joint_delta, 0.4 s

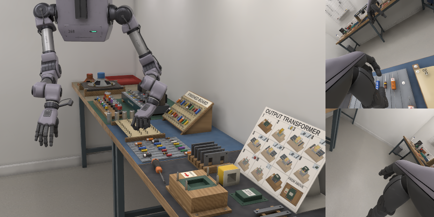R joints 26 -12 61 164 51 -172, 621 -38 901, 0 -1 -100, 100 0 0, 96, tips 15 -12 123, 26 105 124, 5 106 125, -16 106 122, -40 102 103. L joints -4 27 97 53 -65 -46, 428 350 886, 0 0 -100, -72 70 0, 15, tips 16 -24 109, 23 -65 109, 5 -44 74, -11 -40 66, -27 -37 60. Torso joints 606. Base. Camera 2290 503 1516, -96 -3 -27, -3 100 1

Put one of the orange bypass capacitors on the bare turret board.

R500500500501500500500 L572491421568394308495t500495498i499504498m500500499r500500499l500500498 B500500500
